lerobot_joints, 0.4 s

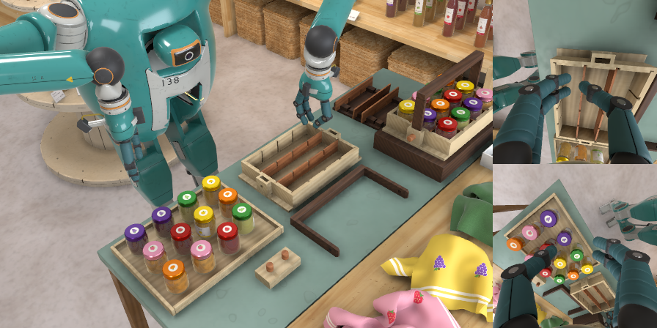R joints 87 92 -67 129 102 -85 -93, 358 -292 995, 1 1 -100, -86 51 0, 54, tips 0 -36 145, 12 35 146, -12 35 146. L joints 85 59 -74 104 -88 85 63, 433 175 886, -12 0 -99, 99 0 -12, 11, tips 0 15 145, 12 -13 147, -12 -14 147. Torso joints 468. Base. Camera 1193 -651 1711, -60 47 -65, 67 74 -8
{"right_j1.pos": 86.9, "right_j2.pos": 92.4, "right_j3.pos": -67.0, "right_j4.pos": 128.5, "right_j5.pos": 101.9, "right_j6.pos": -84.6, "right_j7.pos": -92.6, "right_grip.pos": 43, "right_thumb_x.pos": 0.0, "right_thumb_y.pos": -36.0, "right_thumb_z.pos": 145.4, "right_index_x.pos": 11.5, "right_index_y.pos": 34.8, "right_index_z.pos": 146.3, "right_middle_x.pos": -11.5, "right_middle_y.pos": 34.8, "right_middle_z.pos": 146.4, "left_j1.pos": 84.5, "left_j2.pos": 58.7, "left_j3.pos": -74.3, "left_j4.pos": 104.4, "left_j5.pos": -87.8, "left_j6.pos": 84.9, "left_j7.pos": 63.0, "left_grip.pos": 9, "left_thumb_x.pos": 0.0, "left_thumb_y.pos": 14.7, "left_thumb_z.pos": 145.3, "left_index_x.pos": 11.5, "left_index_y.pos": -13.5, "left_index_z.pos": 146.7, "left_middle_x.pos": -11.5, "left_middle_y.pos": -13.5, "left_middle_z.pos": 146.6, "t1.pos": 468.0, "forward.pos": 0.0, "left.pos": 0.0, "turn_left.pos": 0.0}

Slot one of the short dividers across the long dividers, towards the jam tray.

{"right_j1.pos": 86.8, "right_j2.pos": 92.2, "right_j3.pos": -67.2, "right_j4.pos": 128.4, "right_j5.pos": 101.7, "right_j6.pos": -84.5, "right_j7.pos": -92.6, "right_grip.pos": 43, "right_thumb_x.pos": 0.0, "right_thumb_y.pos": -36.3, "right_thumb_z.pos": 145.4, "right_index_x.pos": 11.5, "right_index_y.pos": 35.2, "right_index_z.pos": 146.4, "right_middle_x.pos": -11.5, "right_middle_y.pos": 35.2, "right_middle_z.pos": 146.4, "left_j1.pos": 80.8, "left_j2.pos": 74.2, "left_j3.pos": -73.4, "left_j4.pos": 109.9, "left_j5.pos": -84.7, "left_j6.pos": 83.5, "left_j7.pos": 53.3, "left_grip.pos": 9, "left_thumb_x.pos": 0.0, "left_thumb_y.pos": 14.9, "left_thumb_z.pos": 145.3, "left_index_x.pos": 11.5, "left_index_y.pos": -13.8, "left_index_z.pos": 146.9, "left_middle_x.pos": -11.5, "left_middle_y.pos": -13.0, "left_middle_z.pos": 146.2, "t1.pos": 468.6, "forward.pos": 0.0, "left.pos": -0.1, "turn_left.pos": 0.0}
